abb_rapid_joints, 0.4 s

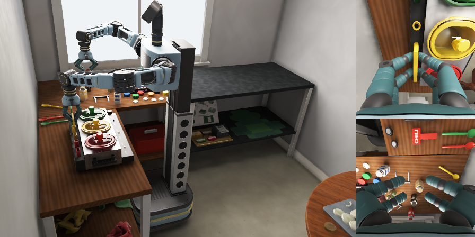R joints 117 69 -109 116 -79 91 -134, 418 -282 279, 0 0 -100, 100 0 0, 34, tips 19 -25 109, 19 25 109, -19 25 109, -19 -25 109. L joints 98 33 -104 81 -83 81 -131, 545 161 202, 1 1 -100, -100 -2 -1, 1, tips 19 9 130, 19 -9 130, -19 -9 130, -19 8 130. Torso joints 752. Base. Camera 576 1622 1013, -34 -80 -49, -93 35 6
T_ROB_R: MoveAbsJ [117.0,68.6,-109.1,116.5,-78.7,91.5,-133.6], vmax, fine, tool0;
T_ROB_R: g_MoveTo 33.5;
T_ROB_R: Set_thumb [18.6,-24.8,109.0];
T_ROB_R: Set_index [18.6,24.9,109.3];
T_ROB_R: Set_middle [-18.6,24.9,109.4];
T_ROB_R: Set_ring [-18.6,-24.6,109.4];
T_ROB_L: MoveAbsJ [97.8,32.9,-104.2,81.5,-82.7,80.9,-131.3], vmax, fine, tool0;
T_ROB_L: g_MoveTo 1.2;
T_ROB_L: Set_thumb [18.7,8.8,129.7];
T_ROB_L: Set_index [18.6,-8.7,130.2];
T_ROB_L: Set_middle [-18.6,-8.9,130.0];
T_ROB_L: Set_ring [-18.6,8.4,130.5];
Set_torso [752.1];
Set_base [0.0,0.0,0.0];

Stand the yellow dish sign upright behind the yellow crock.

T_ROB_R: Set_thumb [18.6,-25.1,109.0];
T_ROB_R: Set_index [18.6,24.6,109.0];
T_ROB_R: Set_middle [-18.6,24.3,109.0];
T_ROB_R: Set_ring [-18.6,-25.0,109.0];
T_ROB_L: MoveAbsJ [96.4,32.6,-104.8,81.1,-83.6,79.4,-131.3], vmax, fine, tool0;
T_ROB_L: g_MoveTo 0.4;
T_ROB_L: Set_thumb [18.8,-12.4,117.3];
T_ROB_L: Set_index [18.6,25.2,106.3];
T_ROB_L: Set_middle [-18.6,24.9,105.2];
T_ROB_L: Set_ring [-18.6,-26.1,105.6];
Set_base [-0.1,0.2,0.0];
